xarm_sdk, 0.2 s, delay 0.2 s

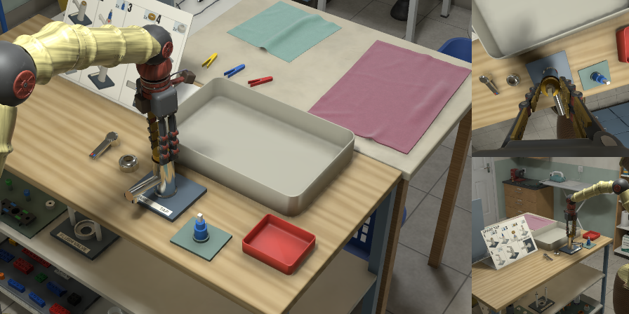R 603 150 146, 0 0 -100, -11 -99 0, 42. Camera -201 -964 1299, 51 55 -66, 73 -69 -1
arm.set_servo_cartesian([602.9, 150.0, 145.8, 179.9, 0.1, -6.5])
arm.set_gripper_position(271)

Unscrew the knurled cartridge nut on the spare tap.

arm.set_servo_cartesian([602.6, 150.9, 146.0, 179.8, 0.2, -5.5])
arm.set_gripper_position(337)
